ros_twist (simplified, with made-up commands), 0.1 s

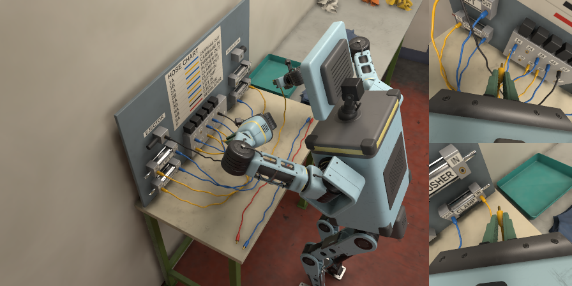R 548 -396 169, 68 -36 -64, -47 -88 -1, 12. L 523 133 223, 73 22 -65, 34 -94 7, 12. Base. Camera -133 1167 1489, 40 -56 -72, -85 -53 -6

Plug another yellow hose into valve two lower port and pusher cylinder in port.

right_twist: {linear: {x: 0.081, y: -0.004, z: 0.055}, angular: {x: 0.02, y: -0.03, z: 0.66}}
right_gripper: {position: 0.000}
left_twist: {linear: {x: 0.193, y: -0.077, z: -0.082}, angular: {x: 0.05, y: -0.02, z: -0.57}}
left_gripper: {position: 0.000}
cmd_vel: {linear: {x: 0.000, y: 0.000}, angular: {z: 0.00}}
